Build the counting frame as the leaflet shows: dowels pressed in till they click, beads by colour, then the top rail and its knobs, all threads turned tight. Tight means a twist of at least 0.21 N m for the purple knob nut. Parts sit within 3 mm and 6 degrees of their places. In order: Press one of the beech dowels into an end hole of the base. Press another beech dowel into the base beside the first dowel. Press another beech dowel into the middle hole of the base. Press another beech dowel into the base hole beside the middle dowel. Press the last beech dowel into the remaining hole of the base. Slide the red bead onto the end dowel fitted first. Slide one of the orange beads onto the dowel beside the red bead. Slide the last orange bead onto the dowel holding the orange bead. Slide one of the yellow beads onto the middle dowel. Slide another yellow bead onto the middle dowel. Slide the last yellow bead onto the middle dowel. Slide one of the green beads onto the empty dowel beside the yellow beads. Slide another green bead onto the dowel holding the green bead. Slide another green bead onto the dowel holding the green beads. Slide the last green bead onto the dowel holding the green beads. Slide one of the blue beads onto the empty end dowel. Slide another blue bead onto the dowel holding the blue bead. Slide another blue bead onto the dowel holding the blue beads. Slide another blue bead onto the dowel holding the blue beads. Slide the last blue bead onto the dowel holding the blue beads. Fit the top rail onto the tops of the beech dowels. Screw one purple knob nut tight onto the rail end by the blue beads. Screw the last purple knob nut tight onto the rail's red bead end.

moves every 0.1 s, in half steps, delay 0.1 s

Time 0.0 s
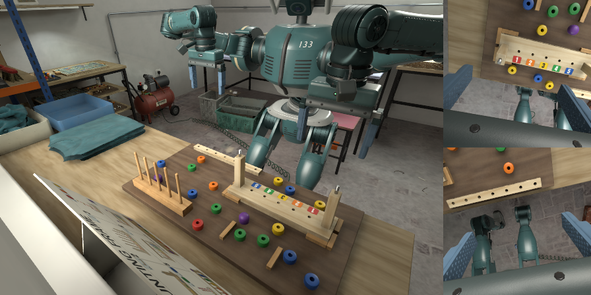C532 R489567450500600501421500561110e454522515 L556567355501600500420501561110e625522384

hold
B501498500
B505494500
B511487500
B516481500
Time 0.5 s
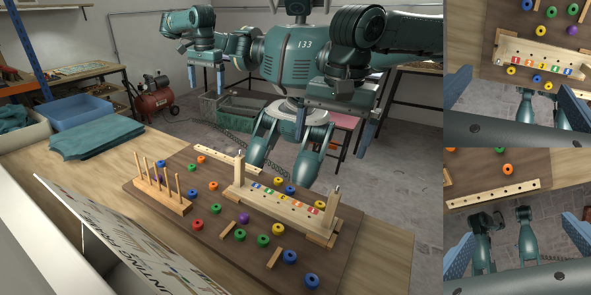C532 R486567450500600501421499561110e450522515 L553567355500600500420501561110e621522384

B520475500
B524471499
B527467499
B528465499
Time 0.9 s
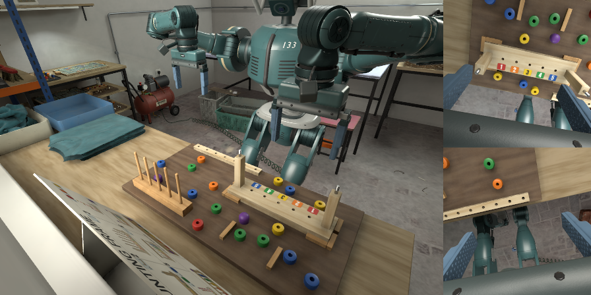C532 R470567450500600501421499562110e435522515 L537567354500600500421501561110e606522383

B529464500
B529465500
B527467500
B525470499
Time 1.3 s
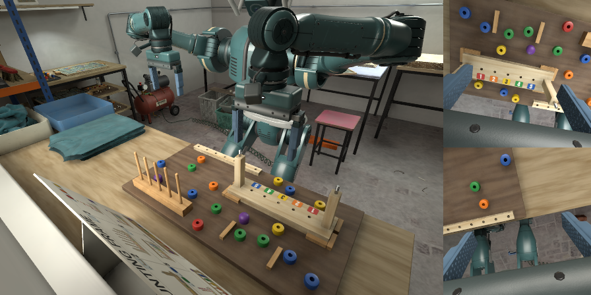C532 R450567450500600501421500562110e416522515 L518567354501600500421501561110e586522383

B522473500
B518478500
B513483500
B508490499
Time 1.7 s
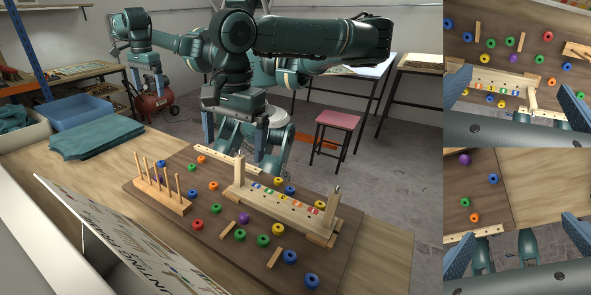C532 R437567449500600501421500562110e403522515 L505567353501600500421501561110e573522383

hold
hold
hold
hold
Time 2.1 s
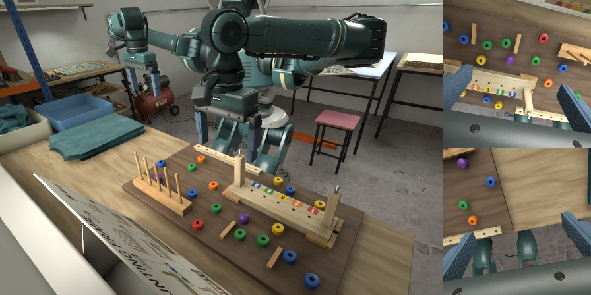C532 R437567450500600501421500562110e402522515 L504567353501600500421501561110e572522382

hold
hold
R499500504 L498502500500500500460
R493500520 L488512509500500500460
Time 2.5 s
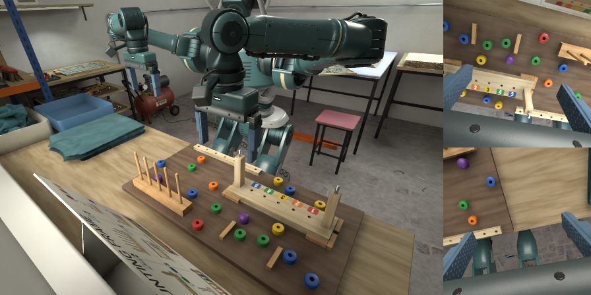C532 R437567450500600501421500562110e402522515 L504567353501600500421501561110e572522382

R484500543 L472524520502500500460
R473500573 L449542534502500500460
R464500596 L429558545500500500460
R459500607 L419570554500500500460
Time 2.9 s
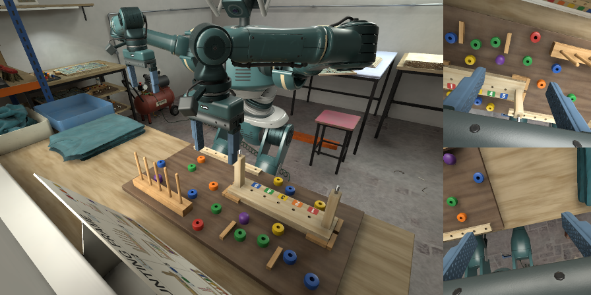C532 R432567461500600501421500562110e400524524 L496574358501600500421500561075e568524382

R458500610 L415572557500500500460
R459500607 L417570554500500502463e431518503
R462500602 L424564548
R469500582 L443550537
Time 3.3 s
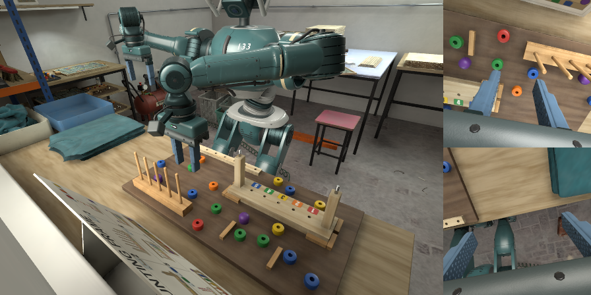C532 R424567484501600500421500562110e402533549 L478589370501600500421500561039e554528381

R479500557 L463534526
R488498528 L482516511
R496498509
hold
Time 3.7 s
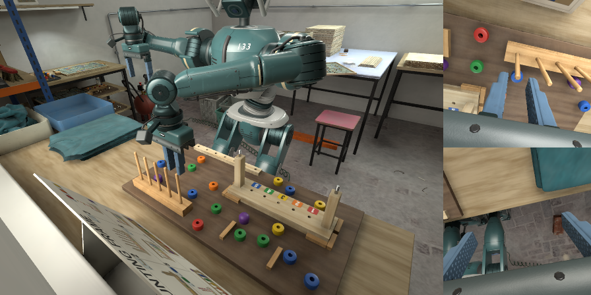C532 R420567494501600501421500562110e406540562 L471595374500600500421500561025e545531382

hold
L500498500
hold
L500498500
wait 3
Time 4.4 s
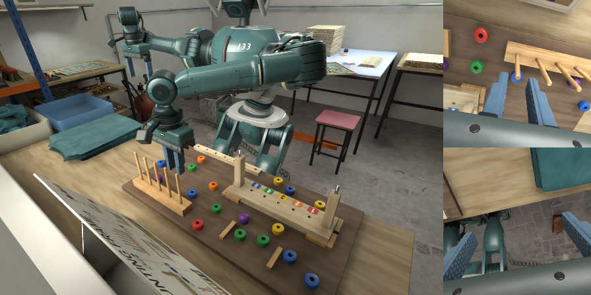C532 R420567494501600501421500562110e406540562 L471595374500600500421500561025e545531382

L500500500500500498500
L498506500
L498532500
L500560500
L500564500
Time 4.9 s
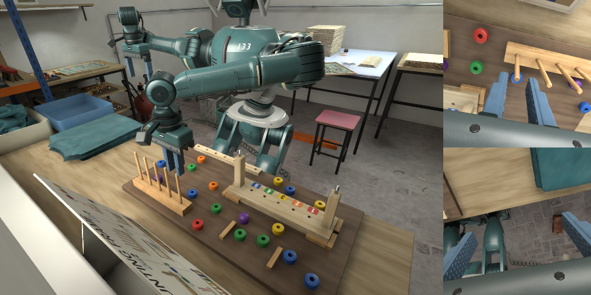C532 R420567494501600501421500562110e406539562 L471597374501600500421501561025e545532382

L500550500
L500528500
hold
hold
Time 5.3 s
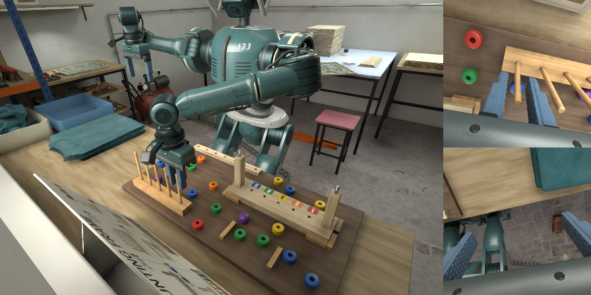C532 R420567494501600501421500562110e406539562 L471608374501600500421501561025e544538382

L500498500500498500476
hold
L500500500
hold
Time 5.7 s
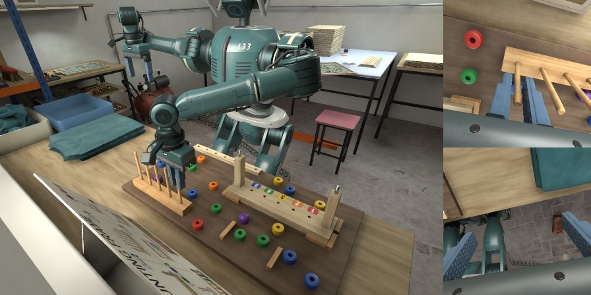C532 R420567494501600501421500562110e406540562 L471608374501600500420501560008e544537382

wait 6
L500502500
hold
hold
L500482500
L502460500
L508438498
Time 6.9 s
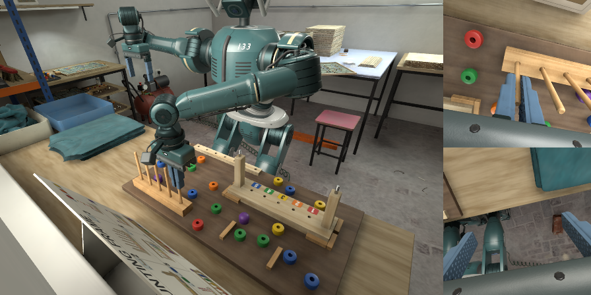C532 R420567494501600501421500562110e406540562 L471607374501600500420501560007e544537382

L522430497e523462500
L549442492e550464495
L578464489
L605484482
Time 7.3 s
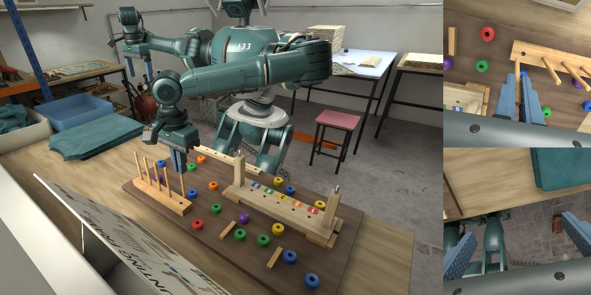C532 R420567494501600501421500562110e406539562 L476594373501600500420501560007e550530381

L621494480
L628498478500502498500
L630498477e621508515
L630498477500500498500e622512525
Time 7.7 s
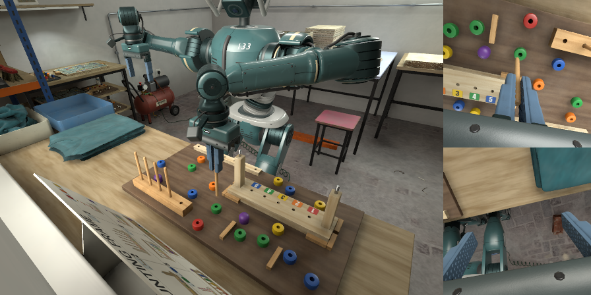C532 R420567494501600501421500562110e406539562 L501592369501600500420501561007e574530380

R500500500 L628498478e616520533
L628498478e614528541
L628498478
L627498478
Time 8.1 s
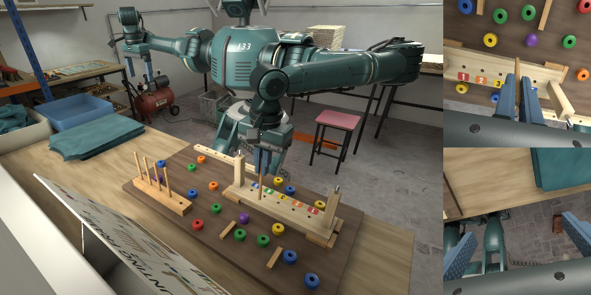C532 R420567494501600501421500562110e406539562 L532591365501600500421501561007e605536390

L621500480
L595516484
L565536488
L533546492
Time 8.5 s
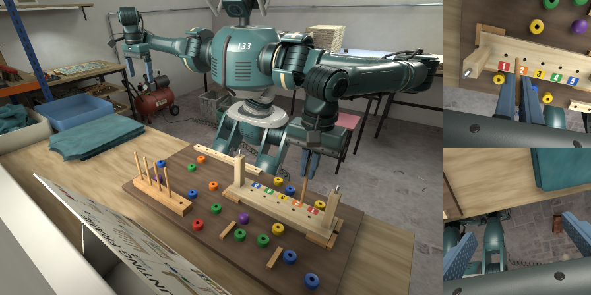C532 R420567494501600501421500562110e406539562 L553592362501600500420500561007e617543399

L512544497
L502526500
hold
hold
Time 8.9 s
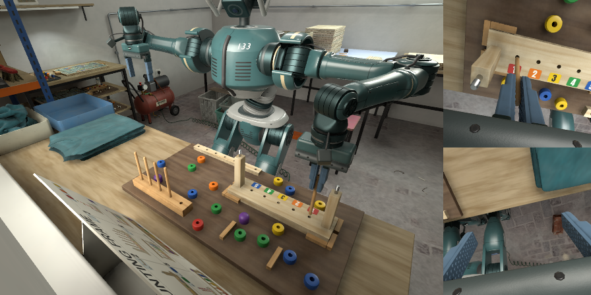C532 R420567494501600501421500562110e406539562 L557601361502600500421501561007e620545401

L500508500500500502500
L500514500
L502514500
L500512500
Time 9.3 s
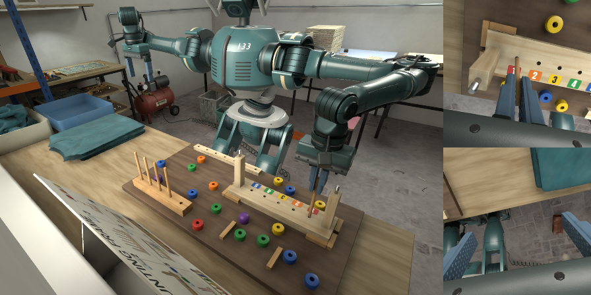C532 R420567494501600501421500562110e406539562 L558603361501600500421500561007e620546401

L500510500
L500510500
hold
hold
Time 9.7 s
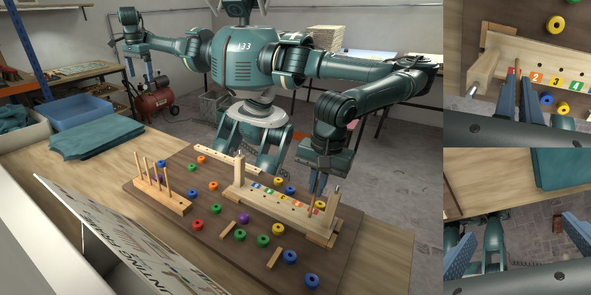C532 R420567494501600501421500562110e406539562 L558604361501600500421500561007e620546401

hold
L500512500
L500518500
L500522500
L500524502
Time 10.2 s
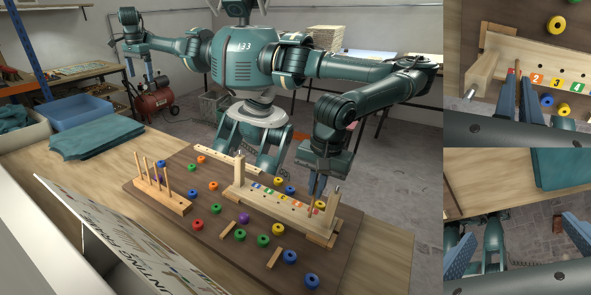C532 R420567494501600501421500562110e406539562 L558606361501600500421501561007e620546401

L502530501
L502534501
hold
L502530501
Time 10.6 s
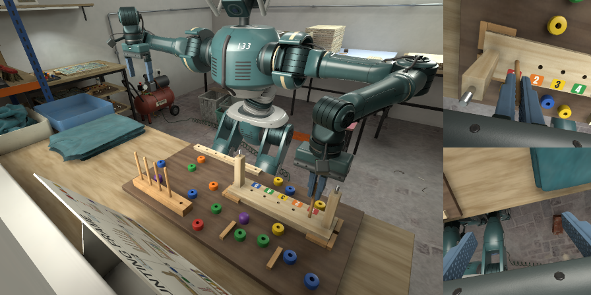C532 R420567495501600501421500562110e406539562 L557607361501600499421501561007e620546401

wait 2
L502516501
L502504500502498501515
L502500500
L500496498500500500500
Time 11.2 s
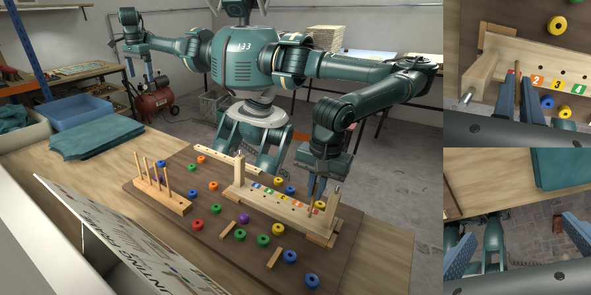C532 R420567494501600501421500562110e406540562 L558607361501600500420500560018e620546401

L500496500
hold
hold
hold
L500480500500500500503
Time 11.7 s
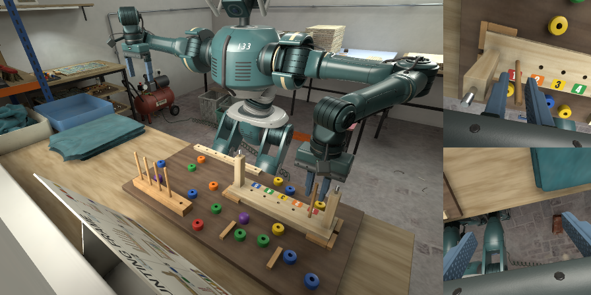C532 R420567494501600501421500562110e406539562 L558607361501600500420501560022e620546401

L498456500
L490432502
L477422506
L455440509
